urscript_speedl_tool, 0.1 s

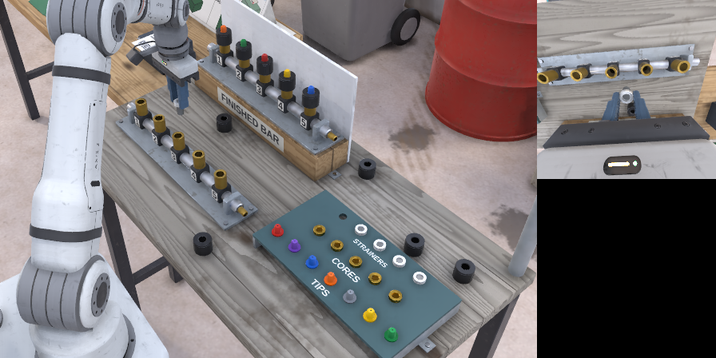R -203 893 1170, 0 100 -1, -64 0 77, 23. Base. Camera 1048, 0 70 72, 100 1 0

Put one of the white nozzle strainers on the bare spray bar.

speedl(in_tool([0.067, 0.230, -0.027, 0.00, 0.00, 0.00]), a=5)
rq_move(255)
set_base([0.000, 0.000, 0.00])
